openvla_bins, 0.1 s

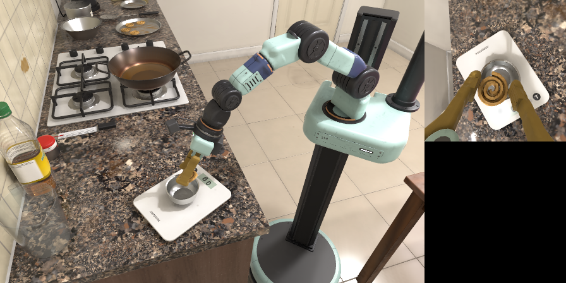R -67 75 773, -43 78 45, 5 -48 87, 47. Camera 1593, 0 -75 -66

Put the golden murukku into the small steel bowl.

126 134 133 128 128 128 112
